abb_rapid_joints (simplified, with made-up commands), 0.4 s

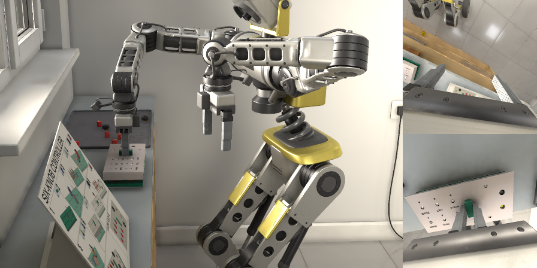R joints 97 24 -109 92 -84 73 83, 456 -79 65, 0 0 -100, -29 -96 0, 15. L joints -14 113 26 126 114 -85 43, 321 312 223, 0 0 -100, 0 100 0, 110. Torso joints 316. Base. Camera 830 1588 710, -33 -89 -33, -94 34 1
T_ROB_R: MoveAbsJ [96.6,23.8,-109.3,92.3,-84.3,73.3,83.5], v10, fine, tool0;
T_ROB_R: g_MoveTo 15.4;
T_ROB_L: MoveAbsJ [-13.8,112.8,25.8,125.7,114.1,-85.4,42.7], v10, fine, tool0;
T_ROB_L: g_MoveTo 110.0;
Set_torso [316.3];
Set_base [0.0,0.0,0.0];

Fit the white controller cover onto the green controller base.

T_ROB_R: MoveAbsJ [95.9,23.7,-109.6,92.2,-84.9,72.6,83.5], v10, fine, tool0;
T_ROB_R: g_MoveTo 0.0;
